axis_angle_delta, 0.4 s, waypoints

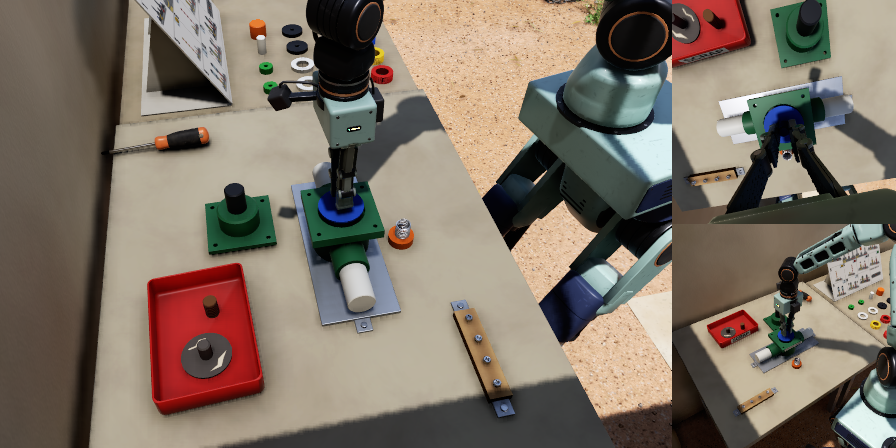R 470 -38 123, 0 0 -100, -14 -99 0, 17. Base. Camera 726 516 717, -27 -62 -74, -92 40 1

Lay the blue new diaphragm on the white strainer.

position: 0.1 0.1 -0.3; rotation: 0.60 -0.42 0.68 0.7; gripper: 1.1
base: 0.0 0.0 0.0
